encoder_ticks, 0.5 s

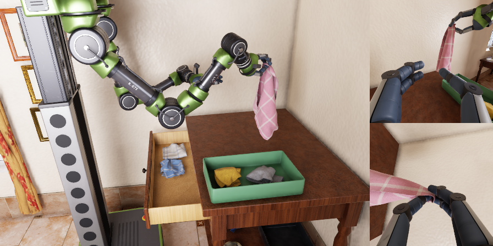R joints 1 36 104 20 -105 -21, 759 -124 1238, 84 50 -19, 16 10 98, 0, tips 0 -6 146, 12 2 147, -12 5 147. L joints 10 4 109 86 -86 18, 612 105 1114, 82 -57 2, -57 -82 -8, 30, tips 0 24 146, 12 -23 147, -12 -23 147. Torso joints 650. Base. Camera 256 -1214 1542, 12 89 -43, 99 -16 -5
2060,2457,3236,2275,858,1813,0,0,-6,146,12,2,147,-12,5,147,2163,2089,3287,3027,1070,2256,30,0,24,146,12,-23,147,-12,-23,147,650,0,0,2048

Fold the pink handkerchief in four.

2060,2457,3237,2275,858,1813,0,0,11,137,12,-11,141,-12,-9,140,2163,2089,3288,3027,1070,2256,30,0,24,146,12,-23,147,-12,-23,147,650,0,0,2048
